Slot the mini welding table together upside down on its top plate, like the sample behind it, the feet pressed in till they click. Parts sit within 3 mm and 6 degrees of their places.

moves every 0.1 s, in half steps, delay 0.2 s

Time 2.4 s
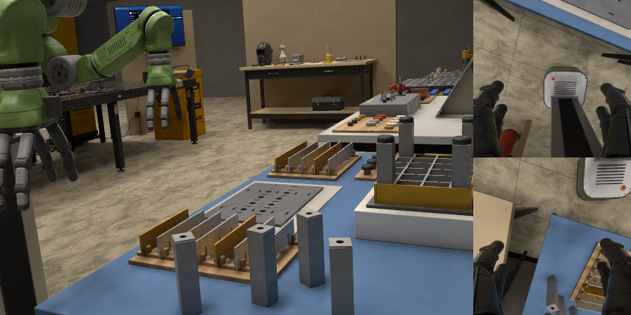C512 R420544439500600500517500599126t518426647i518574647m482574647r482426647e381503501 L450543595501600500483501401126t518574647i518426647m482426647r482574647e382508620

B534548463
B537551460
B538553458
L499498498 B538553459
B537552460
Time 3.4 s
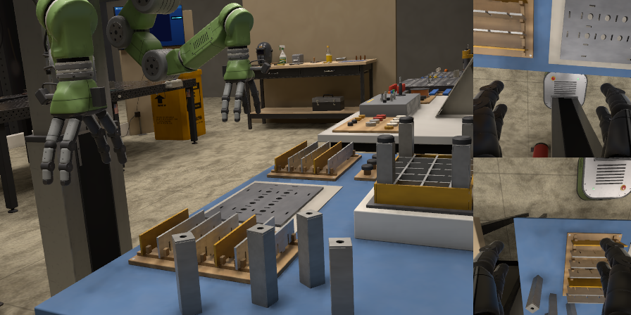C512 R432543468500600500543500590126t518426647i518574647m482574647r482426647e408503536 L502544609500600500457500410126t518574647i518426647m482426647r482574647e441507651

B508512491
hold
hold
L493498497
hold
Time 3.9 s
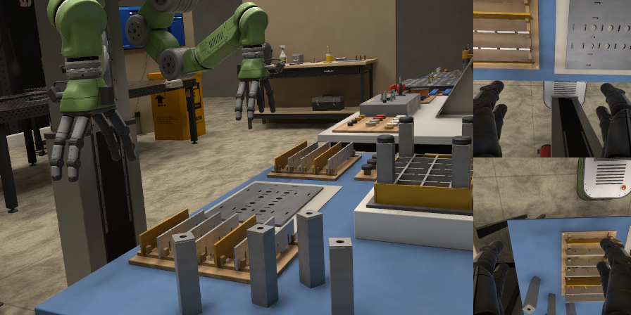C512 R433543471500600500547500589126t518426647i518574647m482574647r482426647e414503542 L510544610500600500453500412126t518574647i518426647m482426647r482574647e453507655

hold
hold
hold
hold
hold
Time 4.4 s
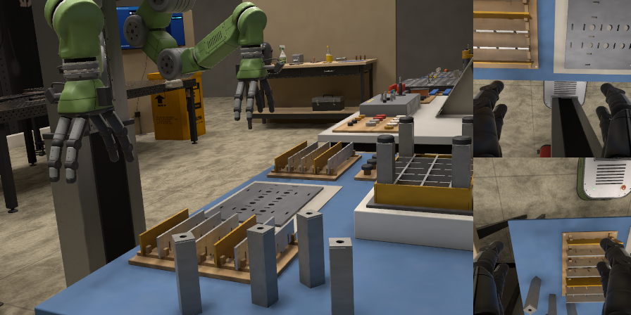C512 R433544471500600500547500589126t518426647i518574647m482574647r482426647e414503542 L510544610500600500453500411126t518574647i518426647m482426647r482574647e453508655

R518510512500480500500t500502500i500498500m500498500r500502500 L524506508500484500500t500498500i500502500m500502500r500498500
R543520522500458500500t500508500i500492500m500492500r500508500 L559518516500462500500t500492500i500508500m500508500r500492500
R562528529500436500500t500512500i500488500m500488500r500512500 L586528532500438500500t500488500i500512500m500512500r500488500
R570530533500420500500t500511500i500489500m500489500r500511500 L597532546500418500500t500489500i500511500m500511500r500489500e549518480
R568532534500410500500t500508499i500489499m500489499r500511499 L592532559501406497500t500491500i500511500m500511500r500489500e541506490
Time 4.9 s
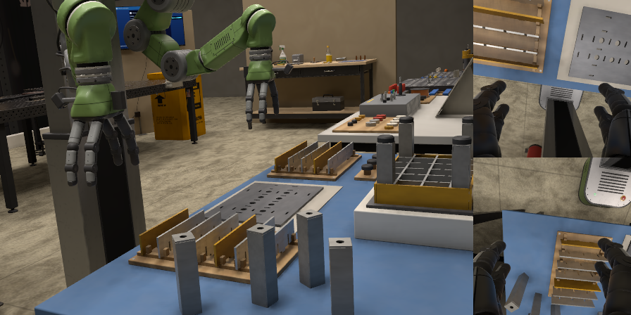C512 R439547474500600500527500596121t518431647i518568647m482568647r482431647e415504544 L518546612500600500471500404122t518569647i518431647m482431647r482569647e457509652

R561532534499410498500t500506500i500489500m500489500r500511500 L578532571501404497500t500494500i500511500m500511500r500489500e533506500
R557532536501410497500t500505500i500489500m500489500r500511500 L564532580501404497500t500496500i500511500m500511500r500489500
R555534536501412497500t500506500i500488500m500488500r500512500 L554534586501406497500t500495500i500511500m500511500r500489500
R554536534499420498500t500507500i500489500m500489500r500511500 L546536587502416496500t500493500i500511500m500511500r500489500
R547538531499432498500t500508500i500489500m500489500r500511500 L534540581501428497500t500492500i500511500m500511500r500489500
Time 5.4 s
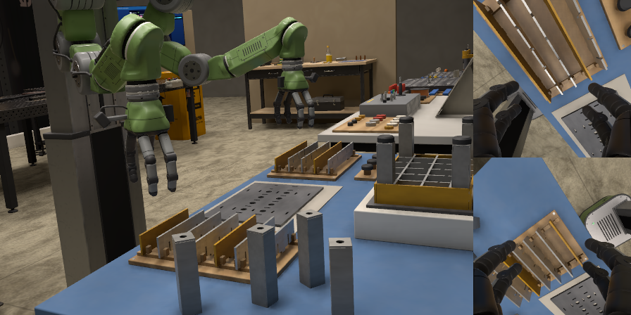C512 R457556482499600500446499584092t518444647i518551647m482551647r482449647e419506548 L540556629499600500555501416092t518557647i518448647m482448647r482552647e468513650

R530536523499448498500t500509500i500488500m500488500r500512500 L520540556501448497500t500492500i500512500m500512500r500488500
R513534513502466499500t500509500i500488500m500488500r500512500 L508536531502468499500t500491500i500512500m500512500r500488500
R503520505502484499500t500509500i500488500m500488500r500512500 L500520512502484499500t500491500i500512500m500512500r500488500
Rt500508500i500488500m500488500r500512500 Lt500491500i500512500m500512500r500488500
R497498499499500498500t500511500i500488500m500488500r500512500 Lt500490500i500512500m500512500r500488500
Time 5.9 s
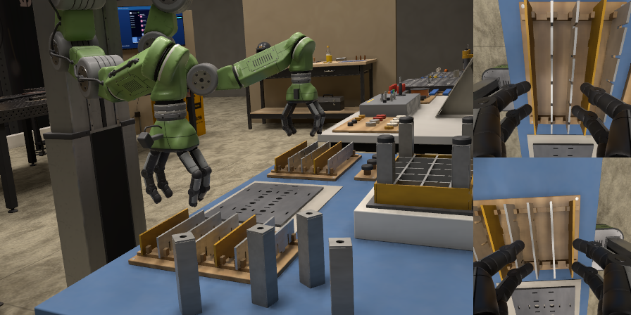C512 R466566488499600501412499547062t518456647i518534647m482534647r482466647e420509550 L547566644499600500588501453063t518544647i518465647m482465647r482535647e472520653

Rt500512500i500487500m500487500r500513500 L498500501t500488500i500513500m500513500r500487500
Rt500512500i500487500m500487500r500513500 Lt500488500i500513500m500513500r500487500
Rt500512500i500494500m500494500r500506500 Lt500487500i500506500m500506500r500494500
Rt500512500i500494500m500494500r500506500 Lt500487500i500506500m500506500r500494500
Rt500512500 Lt500487500
